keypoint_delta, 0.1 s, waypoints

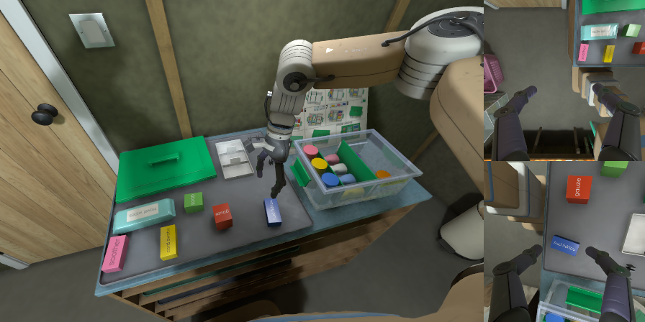R 70 442 342, -12 97 -23, -34 18 92, 70, tips 0 -44 146, 0 43 147. L -440 216 143, 0 100 0, 95 0 31, 91, tips 0 54 146, 0 -53 147. Base. Head -18 46. Camera 600, 0 72 69, 100 0 0

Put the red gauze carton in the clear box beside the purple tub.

R434513483459489493470490486t500500500i500500500 L500500500505500501496500499t500501500i500500500 B500499499 E502503
